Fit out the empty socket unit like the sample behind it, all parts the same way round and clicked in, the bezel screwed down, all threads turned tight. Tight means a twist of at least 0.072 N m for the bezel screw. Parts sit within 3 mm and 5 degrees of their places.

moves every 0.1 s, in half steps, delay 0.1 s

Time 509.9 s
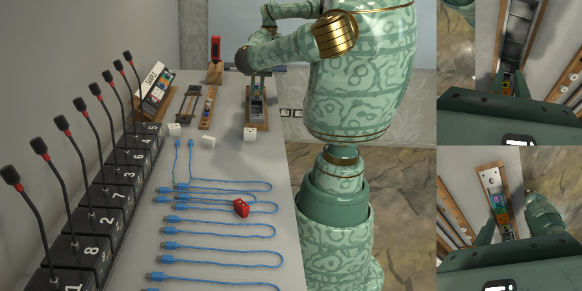C528 R553630678499600499600501492063e618577711 L541653644500600500400500509013e524595574

L502520499
L500518500
L500518500
L500516500
L502518499
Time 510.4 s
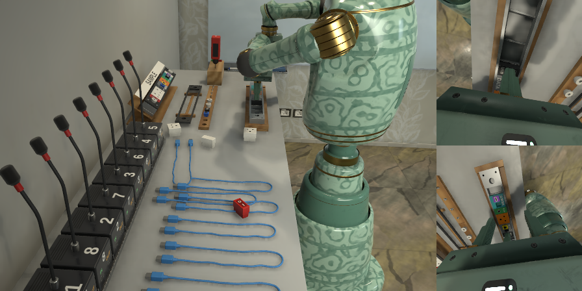C528 R553630678499600499600501492063e618577711 L541657645500600500400500509000e525598574

L500522497
L500526497
hold
L500516497
L500502497
L500482497
L502464499
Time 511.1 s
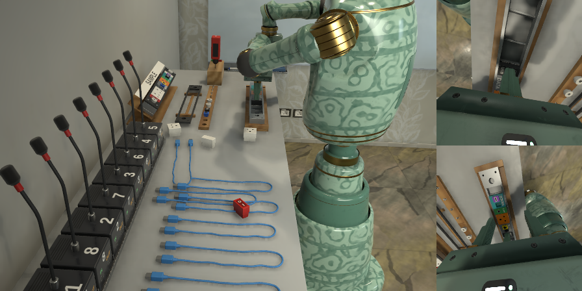C528 R553630678499600499600501492063e618577711 L541657645500600500400500509000e525598574

L502460499
L500468500
L500484500
L500494500
hold
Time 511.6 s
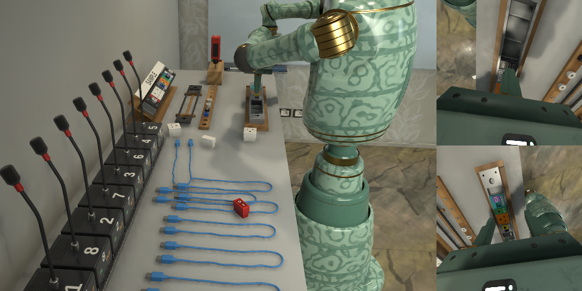C528 R553630678499600499600501492063e618577711 L541650644500600500400500509000e523594574

hold
L500512500
L499524498
L499528498
L500524500
L502520499
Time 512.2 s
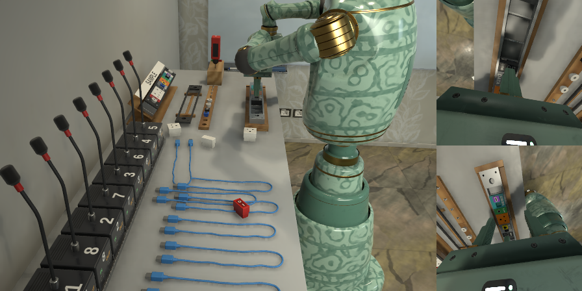C528 R553630678499600499600501492063e618577711 L540654644500600500400500509000e524596574

L500518500501500502500
L500516500
L502516499
L502518499
L502522499
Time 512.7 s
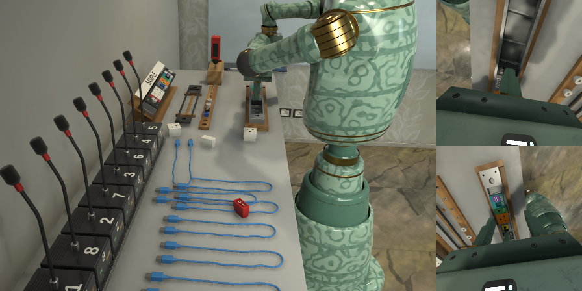C528 R553630678499600499600501492063e618577711 L540657645499600500400499509000e525598573

L502526499
hold
L502516499
L502502499
L502482499
L502464499
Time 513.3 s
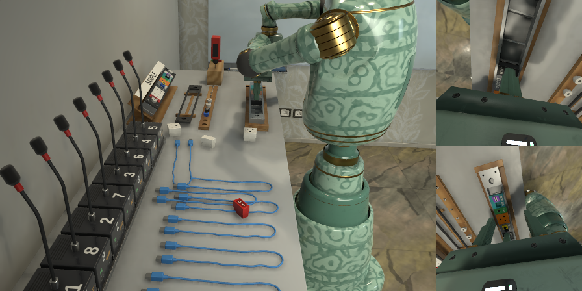C528 R553630678499600499600501492063e618577711 L540657645499600500400499509000e525598574

L502460499
L499468498
L500484500
L500494500
hold
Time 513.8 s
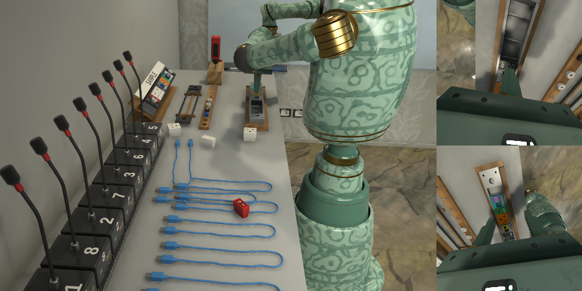C528 R553630678499600499600501492063e618577711 L540650644499600500400499509000e523594574

hold
L504512499
L506526498
L504528499
L502524499
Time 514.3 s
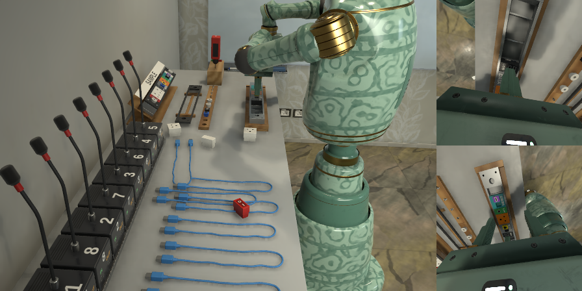C528 R553630678499600499600501492063e618577711 L541653644499600500400499509000e524595574

L500520500
L500518500
L502516499
L502514499
L502518499
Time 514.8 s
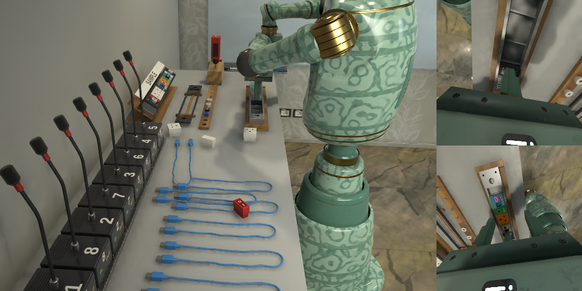C528 R553630678499600499600501492063e618577711 L541657644499600500400499509000e525598573

L502522499
L502526499
hold
L502516499
L502502499
L502484499
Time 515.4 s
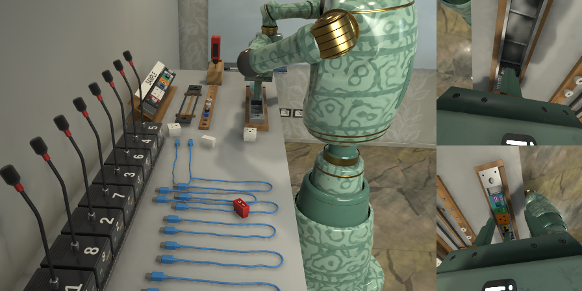C528 R553630678499600499600501492063e618577711 L541657644499600500400499509000e525598574

L502464499
L502460499
L500468500
L500484500
hold
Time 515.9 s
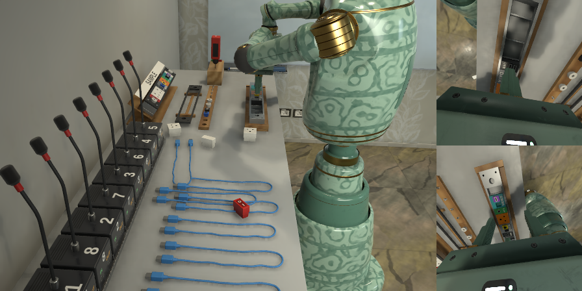C528 R553630678499600499600501492063e618577711 L541650644499600500400499509000e523594574

hold
R499498493 L484494487500498500540
R497498487500498500500 L464492476500498500540
R494496477500494500500 L438490458500494500540
R491494461500488500500 L418488443500490500523
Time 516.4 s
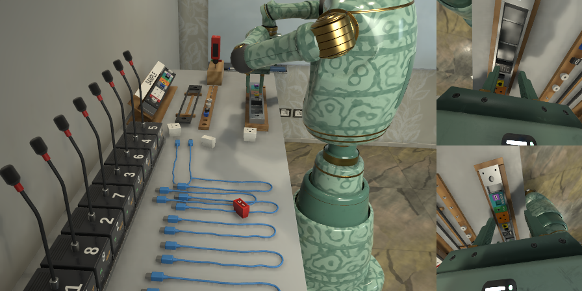C528 R552630676499600499600501493063e617578711 L536649641499600500400499507052e520594571

R481492427500472500500 L404490435500488500500
R474494397500456500500 L397494430500488500500e456502425
R471500378500446500500 L396498428499488498500e463504424
R467506371501440502500 L396502428499486498500
R467512371501438502500e381536438 L396504428498486501500
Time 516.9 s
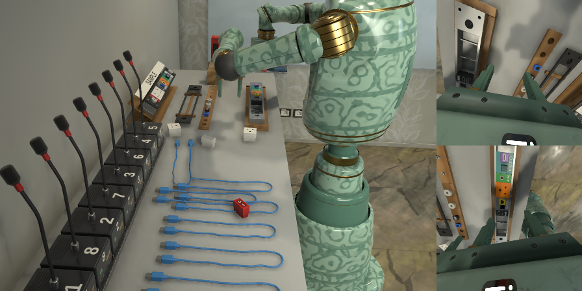C528 R546629652499600499596501529063e599582707 L509647623500600500400500496063e507593552

R470518371500440500500e387540425 L396506428498486501500
R470524371500440500500e398540413 L397510430500488500500
R469528372498440501500e411542403 L397512430500488500500
R470534374498440501500e425548395 L400516430498488501500
R471542375498440501500e442554390 L402522433498488501500
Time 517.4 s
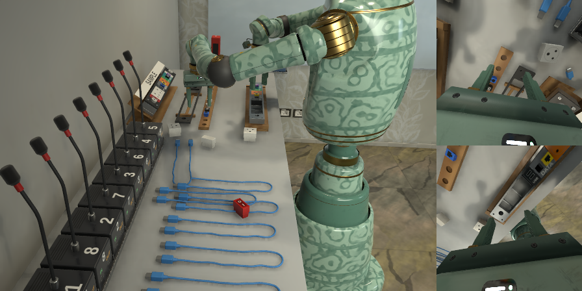C528 R537637613500600500560500580063e565594679 L477650601500600499402500483063e502593533

R471548381498440501500e461558384 L414524441500488503500
R472554385498442501500e479562385 L432524453500492503500
R476558403498450501500e495560397 L455520468500496500500
R483558423498460501500e507552415 L471516480
R487546451500478503500e512540443 L486508493
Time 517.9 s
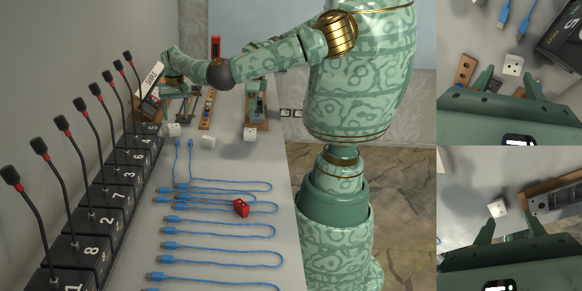C528 R530649587501600500518500598063e558606654 L461656590501600499403501476063e502594531

R493532472 L497502500500500503500
R498518488498500501500
hold
hold
hold
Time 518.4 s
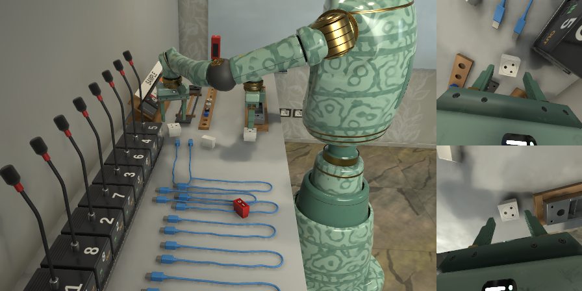C528 R529655581500600500511500599063e560612645 L460657590500600499403500476063e502594531

R500514500 L500510500500498500500
R499526498 L500524500
R497530500 L501530502
R500528500 L502528499
R501520502 L502520499
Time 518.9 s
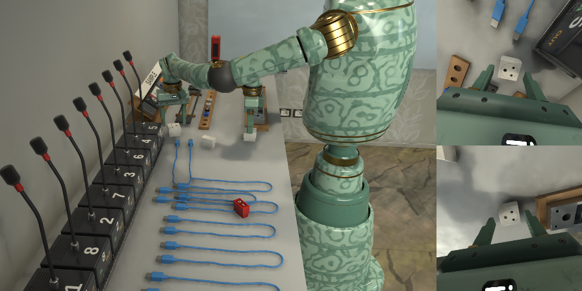C528 R528661581500600500511500599063e563615644 L460663590500600499403500475063e503597532

R502514499 L500512500
L501506502
R500502500500502500460 L501504502500500500460
R501500502500502500460 L500500500500500500460
R501500502500500500460 L502498499500500500460
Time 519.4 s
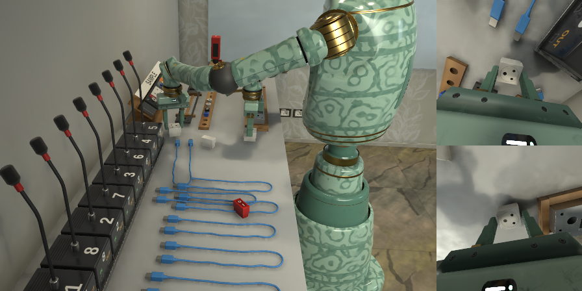C528 R528664581500600500512500599044e564616644 L460665590500600499403500475044e504597533

R502500499500500500490 L502498499500500500490
R502500499500500500490 L502500499500500500490
R500500500500500500490 L500500500500500500490
hold
hold
R500496500
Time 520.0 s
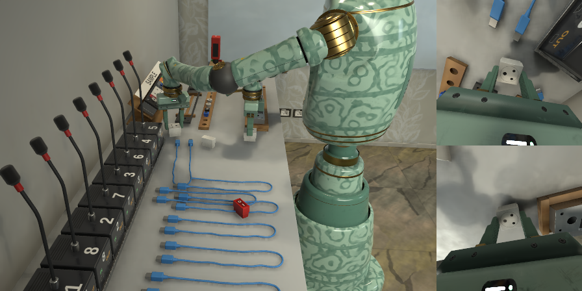C528 R528664581500600500512500599044e564616644 L460665590500600499403500475044e504597533

R501478502501502502500
R502454506500510500500
R506430526500536500500
R510416549500564500500
R517422577499580498500
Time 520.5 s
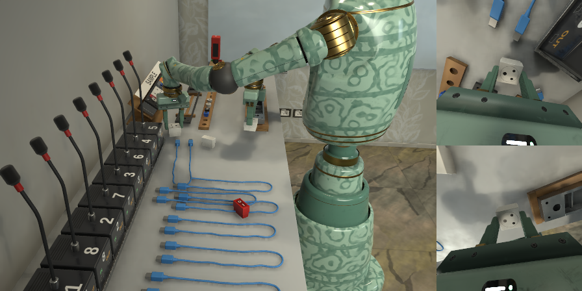C528 R529652585499600500531501595044e560611648 L460665590500600499403500475044e504597533

R521436600500586497500e501436604
R524454613500588497500e523446609
R526474619500588497500e543456610
R526494622500588497500e562470605
R525508617502586499500e576484593
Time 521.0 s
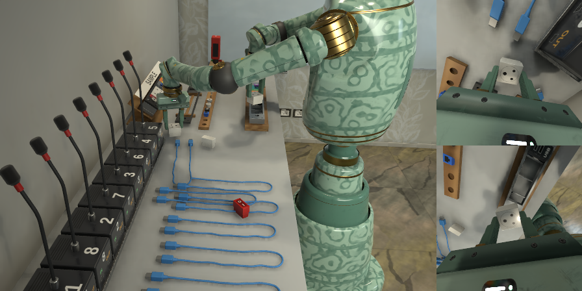C528 R535639613499600499590501544044e563596676 L460665590500600499403500475044e504597533

R522522601502576499500
R518534581502562499500
R511534553502536499500
R507528530500514500500
R503516513
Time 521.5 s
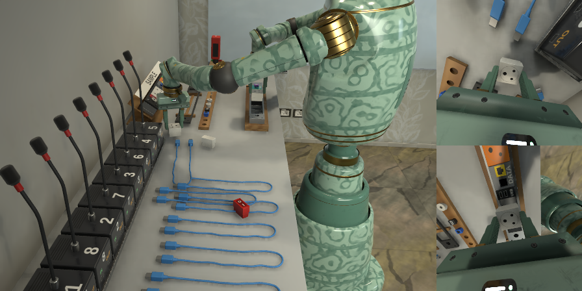C528 R539646635500600500600500491044e581596693 L460665590500600499403500475044e504597533

hold
hold
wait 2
R502510499
R503520497502500499500
R502522499
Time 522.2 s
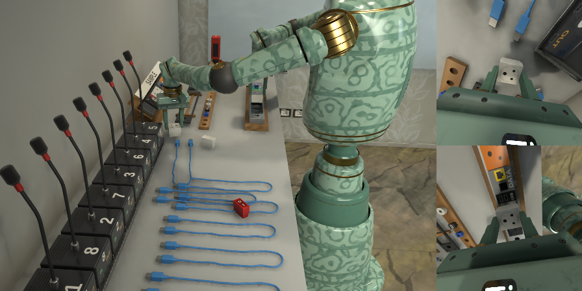C528 R539649636500600500600500491044e583598693 L460665590500600499403500475044e504597533

R502520499
R500516500
R500512500
R501510502
R500512503
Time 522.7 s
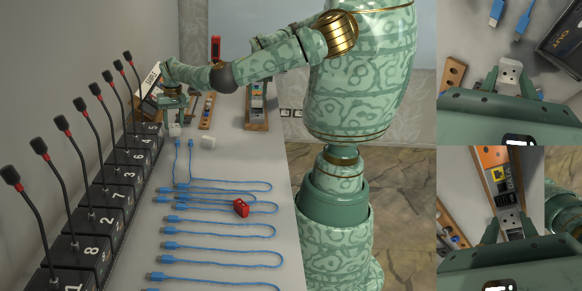C528 R539654636500600500600500491044e584600692 L460665590500600499403500475044e504597533

R501518502
R501526502
R501532502
R501538502
R500534500
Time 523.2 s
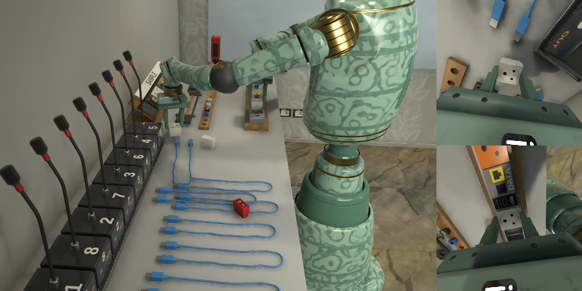C528 R539657636500600500600500491044e585602692 L460664590500600499403500475044e504597534

R500526500
R500514500
R500506500
R500504500
hold
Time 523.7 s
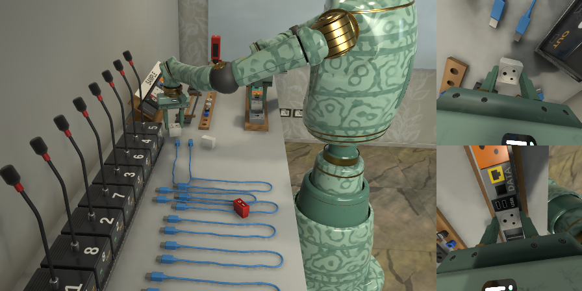C528 R539658636500600501600500491044e585603691 L460665590500600499403500475044e504597533

hold
R500504500500500500514 L506482492
L516466482500508500500
L531460474500536500500
R502496499 L549462472500564500500
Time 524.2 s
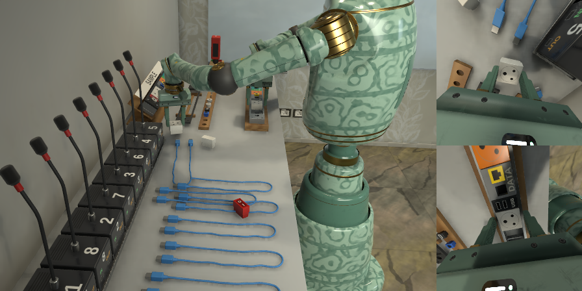C528 R539659636500600501600500491058e585603691 L462660587499600499402499481044e503596529

R502480499 L564466477499580498500
R497460500e491484505 L574468485499586498500
R481440505 L577472498499588498500
R462426514 L579478507499588498500
R436428523 L578482513499588498500
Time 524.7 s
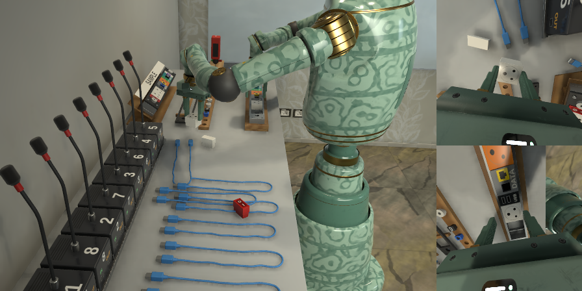C528 R537649637500600501600500491058e583599692 L480651584499600500416499554044e503596515

R412440529500500500476 L578484518499588498500
R399454532 L579488523499588498500
R395466536498500501500 L577490527499586498500
R395478536e454494460 L575490531500586497500
R398488534 L574490532500586497500
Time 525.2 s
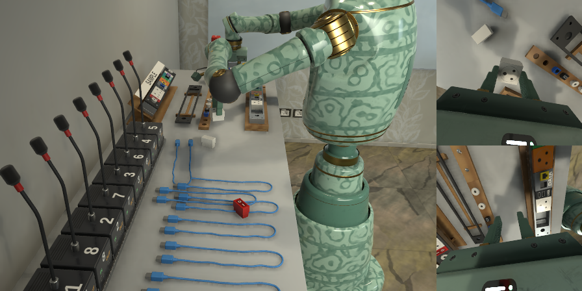C528 R511635645500600500600500491034e571588689 L501648590499600499483500599044e503597516

R412500529 L571492535500586500500
R428506523 L569494539500586500500e510520549
R450510518 L570496543500586500500e514524554
R469512513 L567498546500586500500e516520557
R487508506 L565500550500586500500e520520561
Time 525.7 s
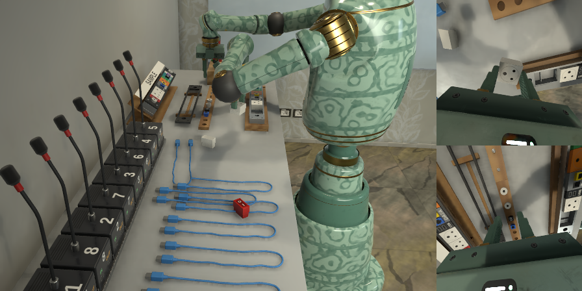C528 R492636652500600499600499491034e560587677 L520646600499600500561501579044e505602528

L562502552502584499500e527522563
R500500500 L557502556502584499500e531522565
L552504559500584500500e537522566
L540506558500572500500
L528506552502556499500
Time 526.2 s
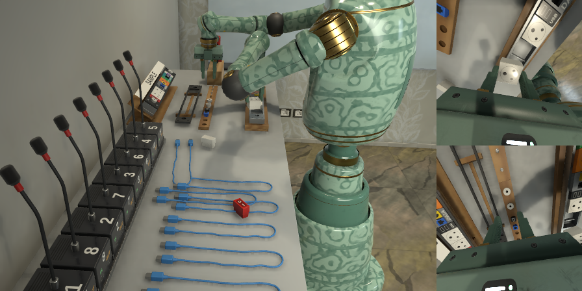C528 R491637652500600500600500491034e559588675 L536647615500600499599500512044e513607546

L519506544503532500500
L511506535
L507504520
L502500506500500500500
hold
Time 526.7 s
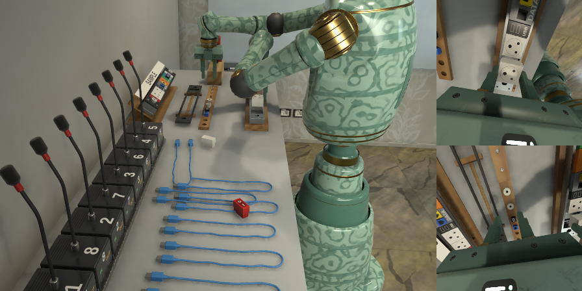C528 R491637652500600500600500491034e559588675 L540649625500600500600500492044e520609556

hold
L500510497
L502520496
L500524497
L499522498
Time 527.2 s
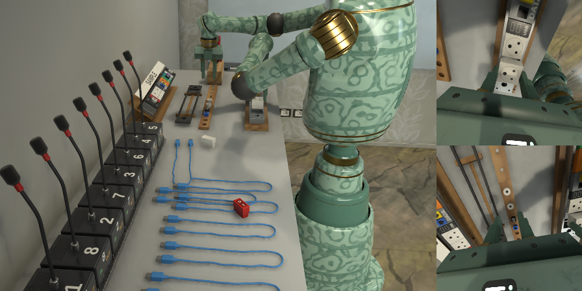C528 R491637652500600500600500491034e559588675 L539652624500600500600500491044e521611556

L500516500
L503510500e512514498
L501510502
L501512502
L501518502
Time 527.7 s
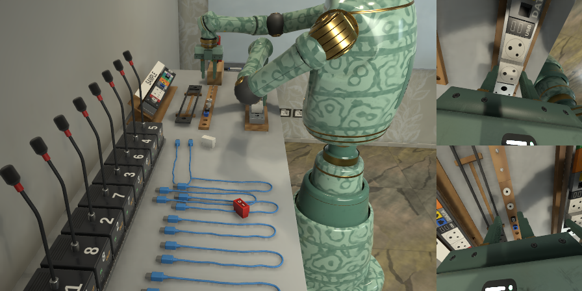C528 R491637652500600500600500491034e559588675 L539655624500600500600500491044e523614555

L500524500
L502530499
L502534499
L502530499
L502524499
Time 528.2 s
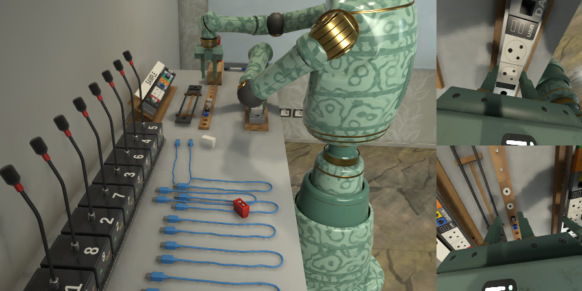C528 R491636652499600500600501491034e559588675 L539659624499600500600501491044e525617554

L502516499
L502506499
L502504499
hold
hold
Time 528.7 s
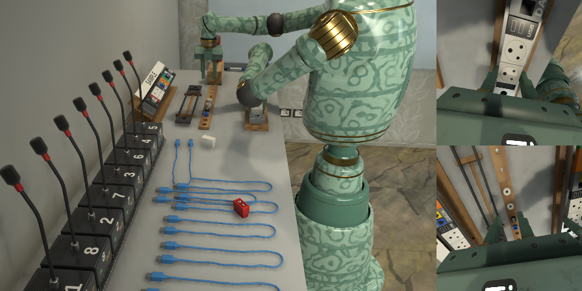C528 R491637652500600500600500491034e559588675 L539659624499600500600501491044e525617554

hold
R500500497 L502504499500500500514
R500500494
R501500489
R500500484 L502500499
R498504476 L499482498
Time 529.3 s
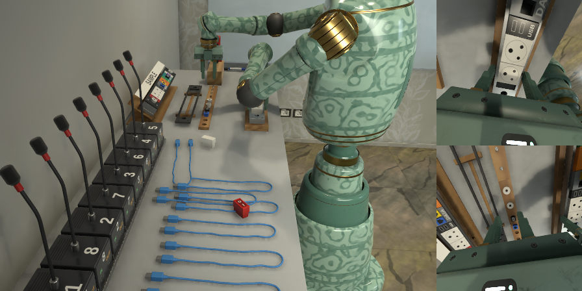C528 R491637650500600500600500491034e559588675 L539660624500600500600500491058e525617554

R497512469 L492462494500498500505
R497532453 L475452467500486500500
R497554443500498500500 L458454434500472500500e448474441
R495568447 L454464405500460500500e444476411
R496568461 L460472387499452498500e447474393
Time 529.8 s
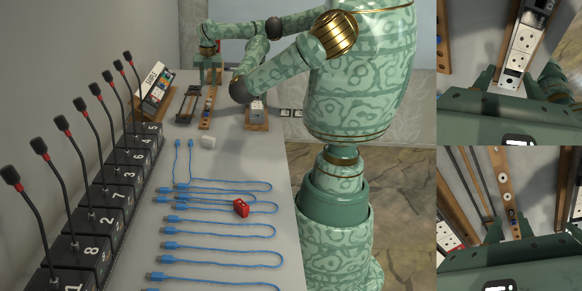C528 R490644641500600500600500491034e557592668 L534651617499600500600501502063e517612548

R500554479 L468480381499448498500e456474383
R501536489498498501500 L470486379499446498500e470474377
R500518494 L473490377499444498500e484476372
L476492374497446500500e499474371
L478496375497446500500e513472366
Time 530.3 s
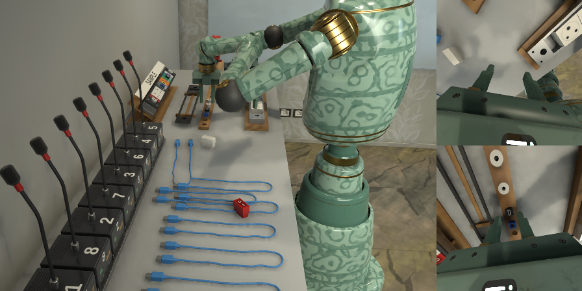C528 R489657635500600499600500493034e556598662 L525646586500600501588500548063e508605516

R501498502 L478498375499446498500e529468363
L478498375499446498500e542462363
L480500373497446500500e556452367
L483502374497446500500
L484504375498446501500
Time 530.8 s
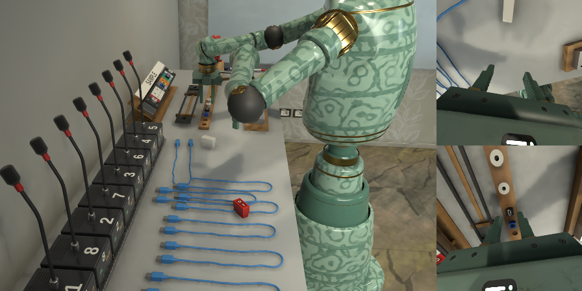C528 R489657635500600499600500493034e556598662 L518645552500600501553499585063e517596479

L485506377498448501500
L487506375499448498500
L487508375499448498500
L488510377500446500500
L491512377500446500500
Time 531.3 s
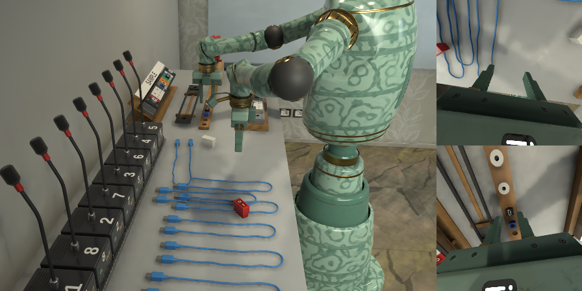C528 R489657635500600499600500492034e556597662 L514647518501600500505500600063e537568453

L494514377500448500500
L495518379498448501500e547438494
L499522383498450501500
L503522398500462500500
L506522417499476498500
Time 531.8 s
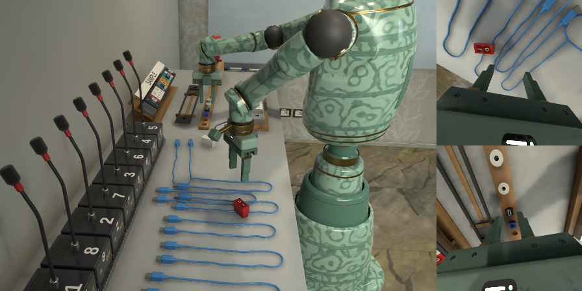C528 R489657635500600499600500492034e556598662 L513652485500600500457500590063e551546450

L507520442500488500500
L506514464
L505506481
hold
hold
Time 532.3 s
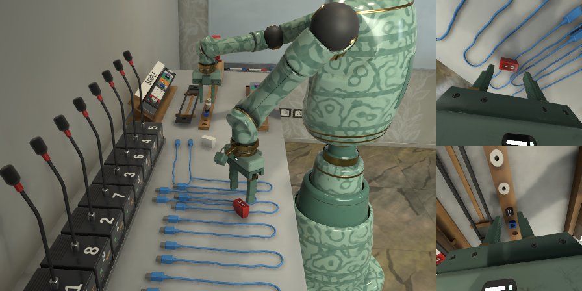C528 R489657635500600499600500492034e556598662 L514657470501600501447500585063e553543450

hold
hold
hold
L500500503
hold
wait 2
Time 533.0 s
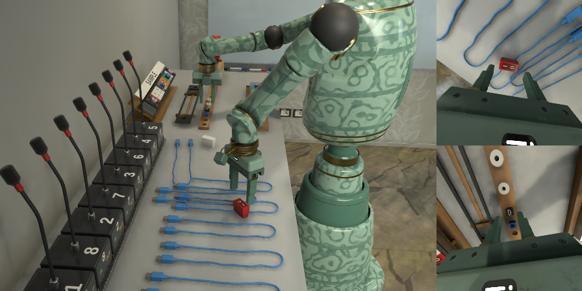C528 R489657635500600499600500492034e556598662 L514657470501600500447500585063e553543450

R502512499 L500510494497500500500
R502524499 L499522490
R500528500 L499528493
R500528500 L500526497
R503522500 L500520500
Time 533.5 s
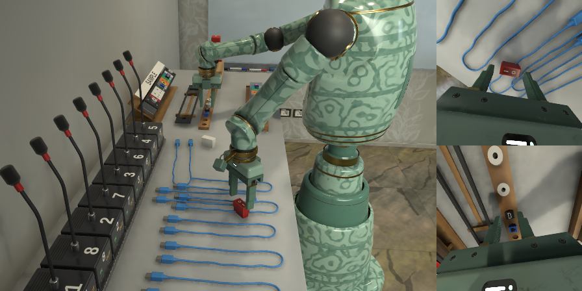C528 R489662635500600499600500492034e557599661 L514662469501600499447501585063e551546450

R501514502 L500514500
hold
R502502499500500500466 L501502502500500500460
L501500502500500500460
L500498500500500500460
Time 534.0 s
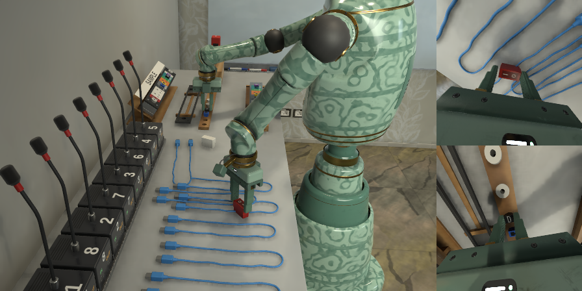C528 R489664635500600499600500492019e557601660 L514664469501600499447501585044e550549450

R500500500 L500498500500500500490
L500498500500500500490
L500500500500500500490
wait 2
R500496500
R500480500
R504462505
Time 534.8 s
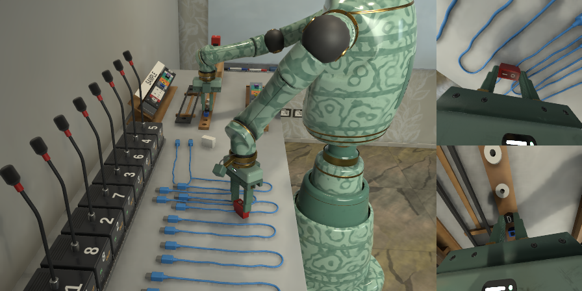C528 R489664635500600499600500492019e557600660 L514664469501600499447501585044e550549450

R525448521
R548440538
R569448557
R583462568500502497500
R593474574
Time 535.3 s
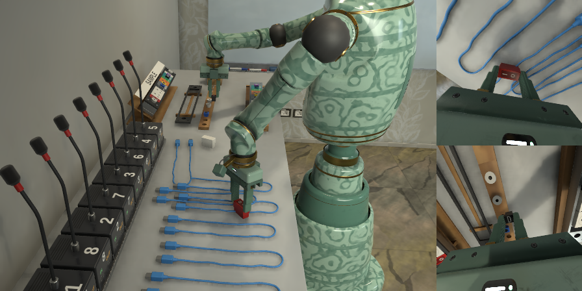C528 R498651642498600500600502492019e564598675 L514664469501600499447501585044e550549450

R594482575
R594488575
R595492577
R594498575
R589502572
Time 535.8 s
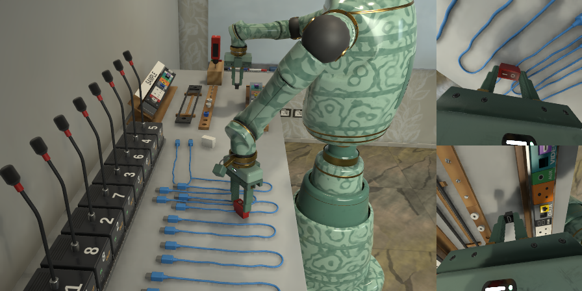C528 R523646663499600500600501492019e587595697 L514664469501600499447501585044e550549450

R578508562
R564510551500502500500
R545510535
R528508521
R513506513
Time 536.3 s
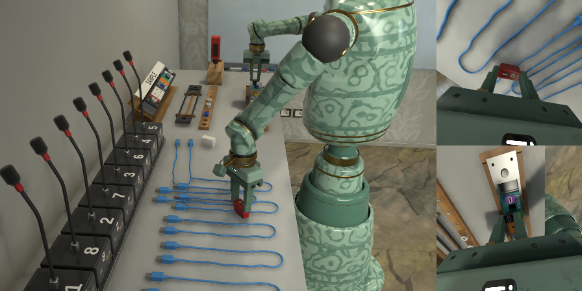C528 R542648678499600500600501491019e609591706 L514664469501600499447501585044e550549450

R504502505
hold
hold
R502506499 L498482507
R500514497500498497500 L491464521500502500500
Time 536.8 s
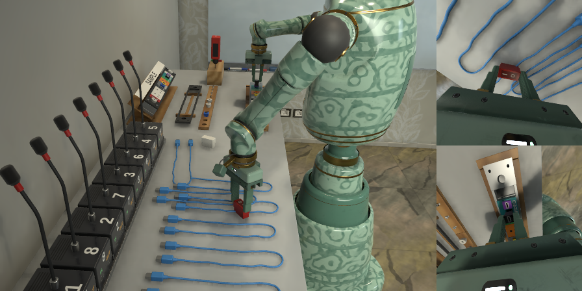C528 R543649679499600500600501491019e611591707 L514664469501600499447501585044e550549450

R500516500 L487456553500518500500
R500512500500500500500 L487458587500536500500
R500508500 L493464610500548500500
R500506500 L501470619500554500500
R500508500 L506476623500558500500
